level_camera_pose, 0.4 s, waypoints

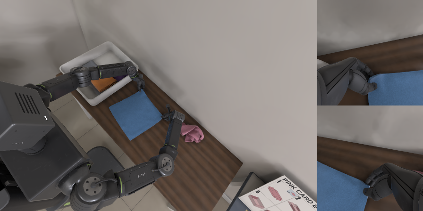R 160 1002 431, -64 76 11, 69 50 51, 11, tips 13 27 104, 18 52 105, 3 51 105, -11 52 102, -23 53 92. L 2 1000 626, 12 77 -63, -51 -50 -70, 13, tips 13 -27 104, 18 -52 105, 3 -52 105, -11 -52 103, -23 -54 92. Base. Camera 1828, 11 89 45, 99 -13 0
R540750358436576511569550551011t500500500i500500500m500500500r500500500l500500500 L500750406512577437449450430013t500500500i500500500m500500500r500500500l500500500 B500500500

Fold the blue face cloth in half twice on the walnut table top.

R541750359436576512569550551021t500495500i500505500m500505500r500505500l500505500 L501750407512577437449450430022t500506500i500495500m500495500r500495500l500495500
